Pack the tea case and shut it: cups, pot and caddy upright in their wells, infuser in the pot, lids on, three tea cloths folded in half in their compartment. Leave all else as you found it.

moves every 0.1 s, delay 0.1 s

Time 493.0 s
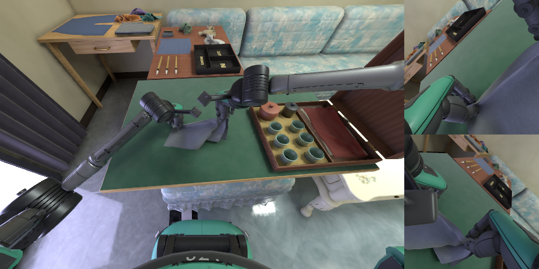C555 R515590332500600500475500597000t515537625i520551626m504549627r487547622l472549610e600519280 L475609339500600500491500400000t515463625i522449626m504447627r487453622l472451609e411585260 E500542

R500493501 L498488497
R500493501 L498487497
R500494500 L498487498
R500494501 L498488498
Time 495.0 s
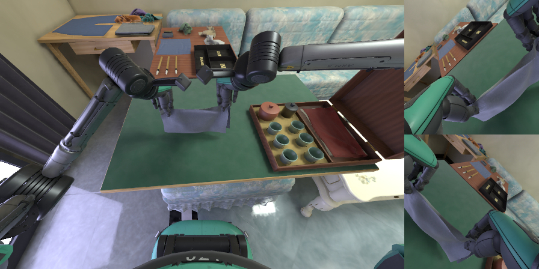C554 R515577334500600500475500597000t515537625i520551626m504549627r487547622l472549610e600514278 L470581332500600500491500400000t515463626i522449626m504447627r487453622l472451609e408578266 E500542

R500494501 L498486496
R500494501 L498488497
L498493498
hold
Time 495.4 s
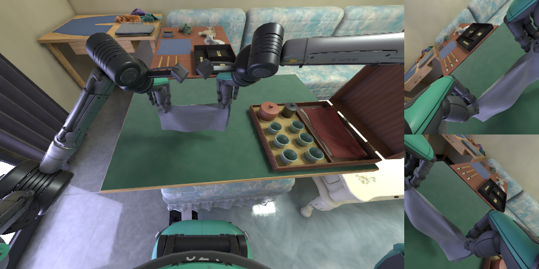C554 R514575334500600500475500597000t515537625i520551626m504549627r487547622l472549610e600514278 L469575331500600500491500400000t515463626i522449626m504447627r487453622l472451609e409577268 E500542

L500499500
hold
hold
hold
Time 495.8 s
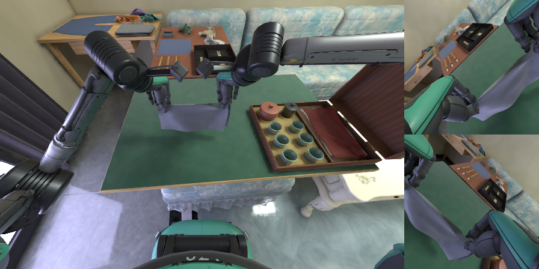C554 R515575335500600500475500597000t515537625i520551626m504549627r487547622l472549610e600514278 L469575331500600500491500400000t515463626i522449626m504447627r487453622l472451609e409576268 E500542

hold
hold
hold
hold
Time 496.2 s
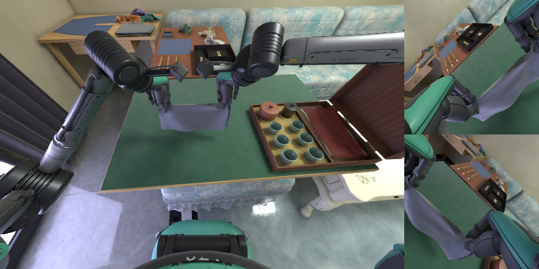C554 R515575335500600500475500597000t515537625i520551626m504549627r487547622l472549610e600514278 L469575331500600500491500400000t515463626i522449626m504447627r487453622l472451609e409576268 E500542

hold
hold
hold
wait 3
R500500505 L499500506
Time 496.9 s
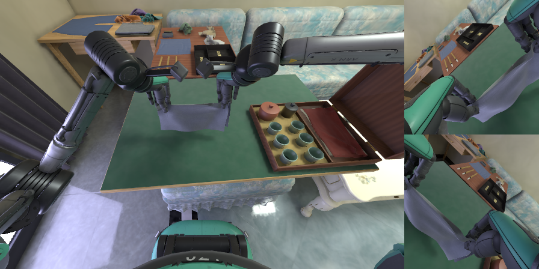C554 R515575335500600500475500597000t515537625i520551626m504549627r487547622l472549610e600514278 L469575331500600500491500400000t515463626i522449626m504447627r487453622l472451609e409576268 E500542

R499500511 L499500512
R499501516 L499501515
R499502517 L499501517
R499502517 L499501517
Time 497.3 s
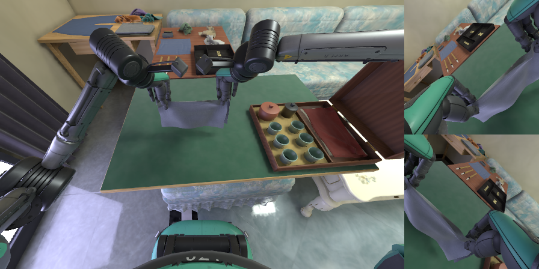C554 R514576340500600500475500597000t515537625i520551626m504549627r487547622l472549610e599514279 L468576336499600500491500400000t515463626i522449626m504447627r487453622l472451609e409576269 E500542

R499501517 L499500517
R499501517 L498500517
R499501517501500500500e490497506 L498500517
R499502517e491500506 L499501517
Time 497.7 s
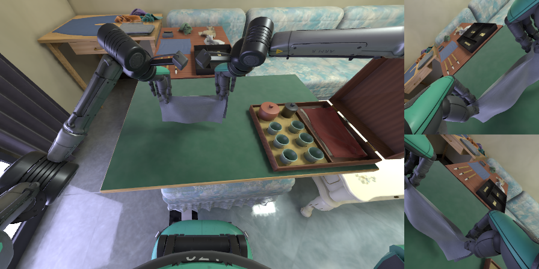C554 R514576346500600499475501597000t515537625i520551626m504549627r487547622l472549610e595515282 L468576343500600500491500400000t515463626i522449626m504447627r487453622l472451609e411574272 E500542

R499501517e492503506 L499501517
R499501517e491501506 L499500517
R499502517e491502506 L499500517
R499502517 L499501517
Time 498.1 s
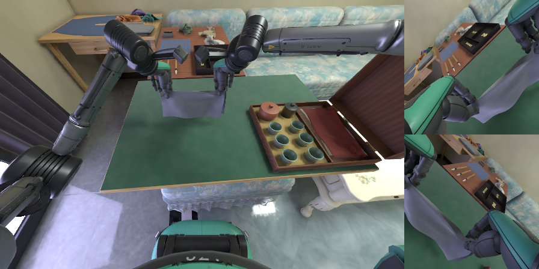C554 R513577355500600500475500597000t515537625i520551626m504549627r487547622l472549610e592515284 L467576351500600500491500400000t515463626i522449626m504447627r487453622l472451609e413573275 E500542

R499503516 L499501516
R499506513 L499503512
R499508508 L499504508
R500510504 L500505503
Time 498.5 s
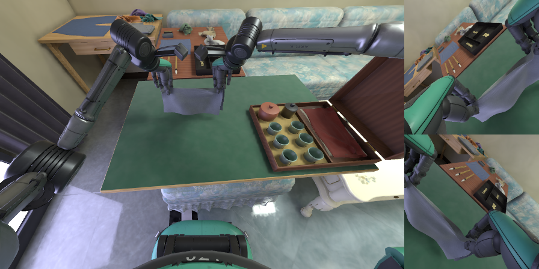C554 R512580361500600500475500597000t515537625i520551626m504549627r487547622l472549610e588517287 L467578357500600500491500400000t515463626i522449626m504447627r487453622l472451609e415571277 E500542

R500510500 L500504500
R501510496 L500504497
R501508494 L500504494
R501505492 L500503491
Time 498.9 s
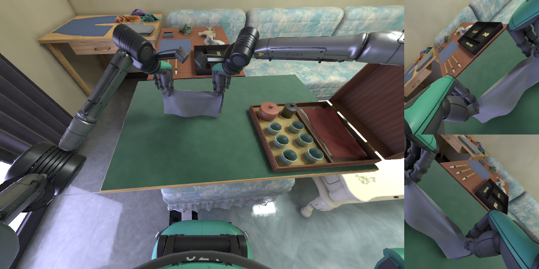C554 R512584361500600500475500597000t515537625i520551626m504549627r487547622l472549610e588519287 L467580357500600500491500400000t515463626i522449626m504447627r487453622l472451609e415572277 E500542

R501502490 L500501490
R501501489 L500500489
R501501488 L501500488
R501501488 L501500489
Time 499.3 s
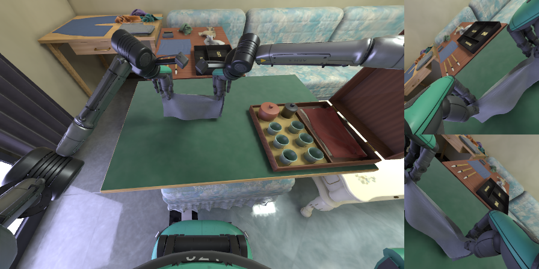C554 R513585357500600500475500597000t515537625i520551626m504549627r487547622l472549610e590519286 L467581354500600500491500400000t515463626i522449626m504447627r487453622l472451609e414574274 E500542

R501501489 L500500489
R500501489 L500500489
R500501489 L501500489e494501497
R501501489 L501500489
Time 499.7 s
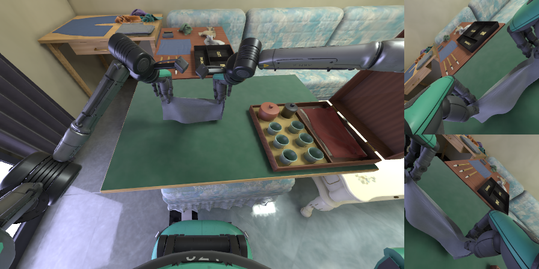C554 R513586352500600500475500597000t515537625i520551626m504549627r487547622l472549610e592519285 L467581348500600500491500400000t515463626i522449626m504447627r487453622l472451609e412575272 E500542

R501501489 L501500489
R501501489 L500499489
R501502489e503496497 L500500489
R501503490 L501501490
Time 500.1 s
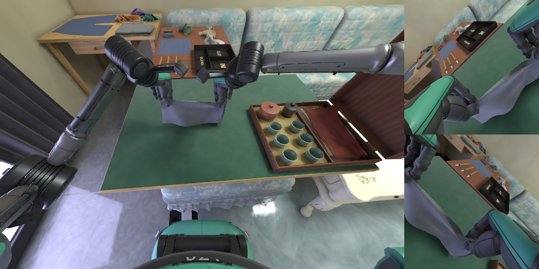C554 R513586347500600500475500597000t515537625i520551626m504549627r487547622l472549610e594519284 L468581343500600500491500400000t515462626i522449626m504447627r487453622l472451609e410575270 E500542

R501503491 L501502491
R500504492 L501502492
R500504493 L500502493
hold
